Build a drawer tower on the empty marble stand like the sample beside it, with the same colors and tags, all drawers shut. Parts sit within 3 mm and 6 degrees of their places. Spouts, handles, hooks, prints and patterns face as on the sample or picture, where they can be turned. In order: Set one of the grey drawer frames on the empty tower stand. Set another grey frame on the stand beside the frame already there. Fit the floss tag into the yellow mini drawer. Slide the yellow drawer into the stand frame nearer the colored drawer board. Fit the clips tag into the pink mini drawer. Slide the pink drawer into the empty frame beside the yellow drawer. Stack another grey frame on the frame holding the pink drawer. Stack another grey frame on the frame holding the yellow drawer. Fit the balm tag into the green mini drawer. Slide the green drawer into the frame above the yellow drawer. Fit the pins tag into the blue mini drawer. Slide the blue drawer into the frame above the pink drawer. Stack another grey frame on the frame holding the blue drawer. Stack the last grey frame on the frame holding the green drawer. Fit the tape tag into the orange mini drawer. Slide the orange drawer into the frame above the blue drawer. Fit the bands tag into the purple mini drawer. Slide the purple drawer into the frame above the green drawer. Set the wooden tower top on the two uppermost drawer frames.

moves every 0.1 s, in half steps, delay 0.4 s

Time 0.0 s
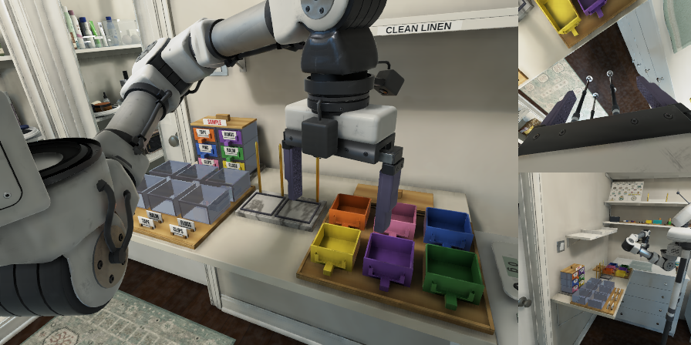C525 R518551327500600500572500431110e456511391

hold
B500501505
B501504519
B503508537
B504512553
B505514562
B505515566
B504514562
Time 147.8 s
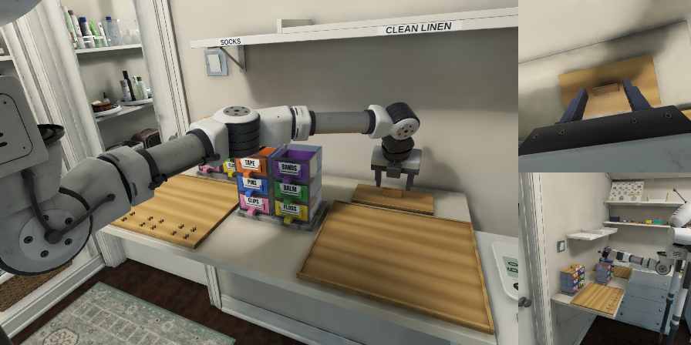C525 R586602432520590538589499455064e484543394

hold
R500500500500500500474
hold
hold
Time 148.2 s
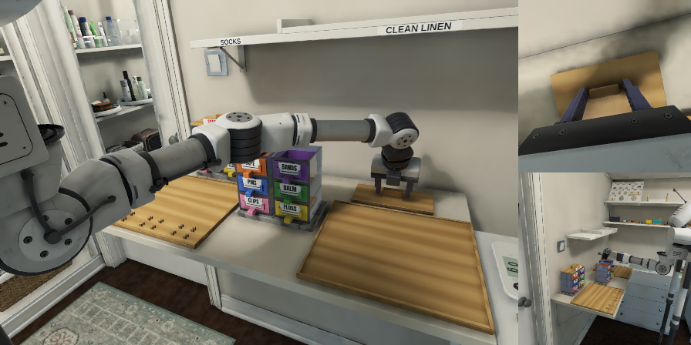C525 R586607432520590538589499455064e485545394

hold
hold
hold
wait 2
R497486497
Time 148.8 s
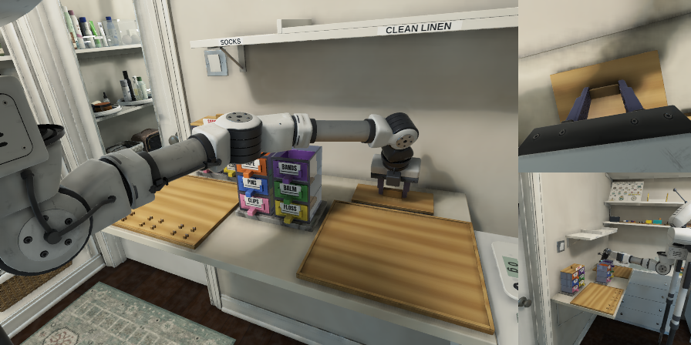C525 R586607432520590538589499455050e485546394

R496470493
R487448481
R477432467
R468416456
R463410452
R458408449e458446521
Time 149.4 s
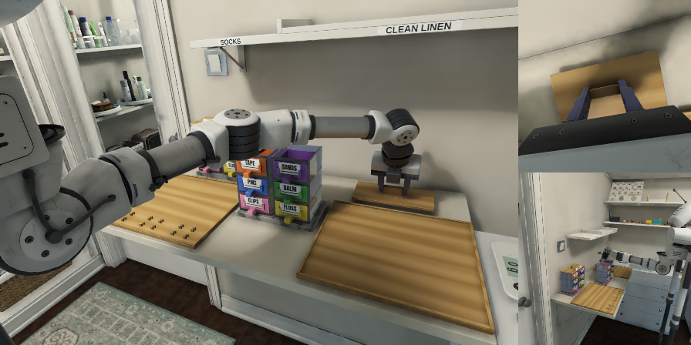C525 R585603431520590538589499455049e484544395

R456408449e457448517
R451408453e458448515
R447408456e456448513
R439412464
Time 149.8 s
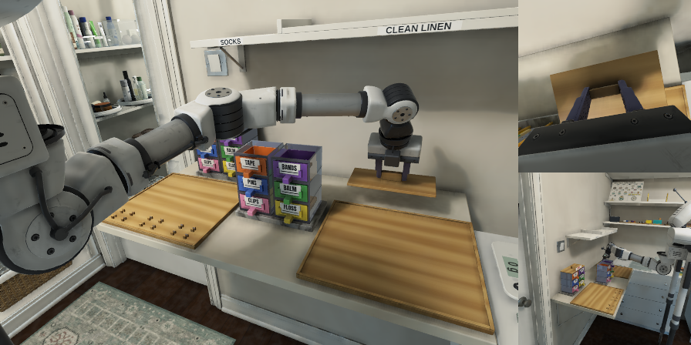C525 R579587422520590538589499455049e477534400

R433416472
R422424487
R413434497
R404450514
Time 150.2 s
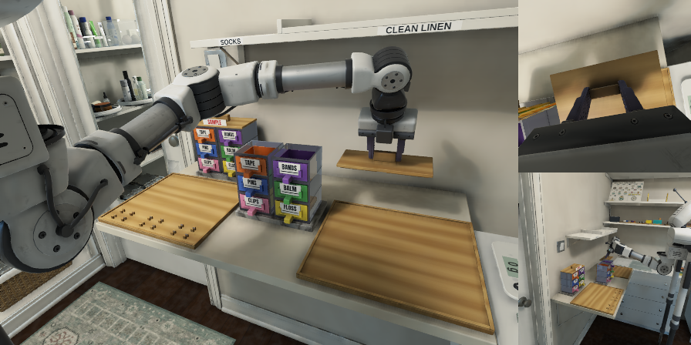C525 R568569413520590538589499455049e468523403

R399464525
R395482535
R394496539
R394508539
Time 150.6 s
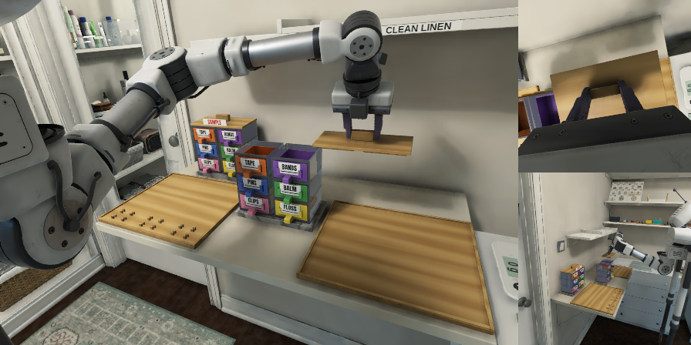C525 R552555411520590538589499455049e454514406

R396516537
R399522534500500502500e398524505
R407524532
R426518525
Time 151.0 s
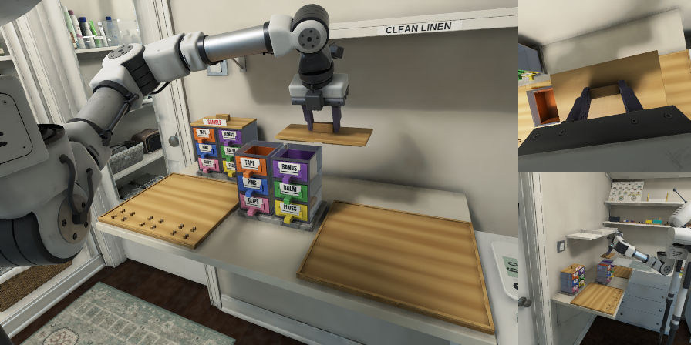C525 R531552418520590538589499455049e433511410

R451510517
R475504508
hold
hold
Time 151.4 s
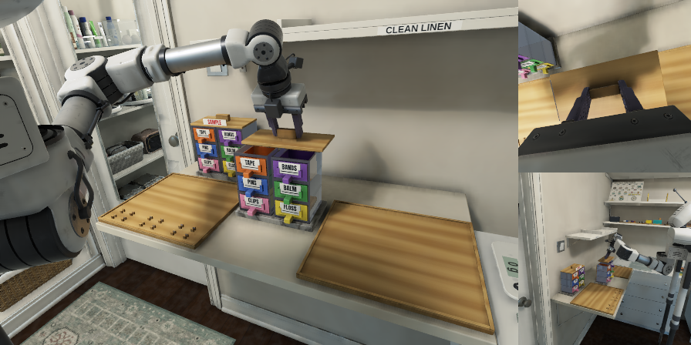C525 R512556425520590538589500455049e412516411

hold
R500508500
R500516502
R500520502
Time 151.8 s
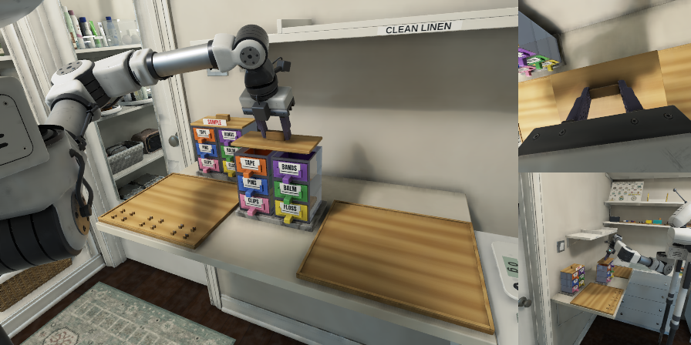C525 R507557426519590538589500455049e405517410

R500516500
R500510500
R500508500501498498515
hold
R500502500500500500500
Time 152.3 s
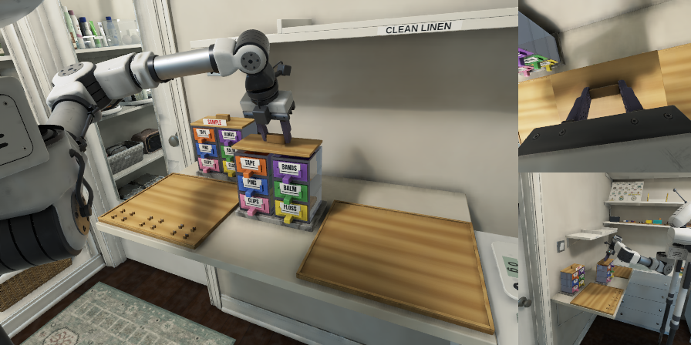C525 R507560427519590538589500455049e405518411

hold
hold
hold
R500484500
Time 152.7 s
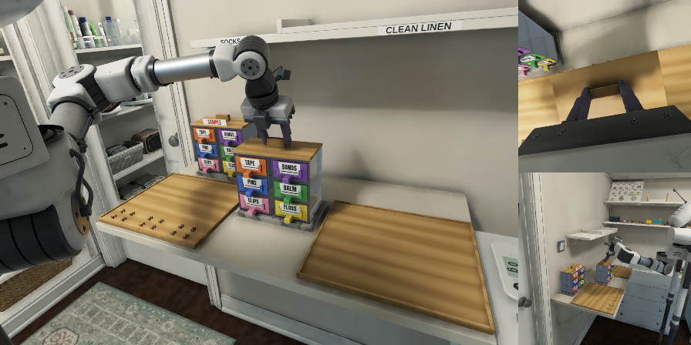C525 R507562427520590539590499456055e405519411

R500468500
R499460496
R495464489
R486464469
R474464447
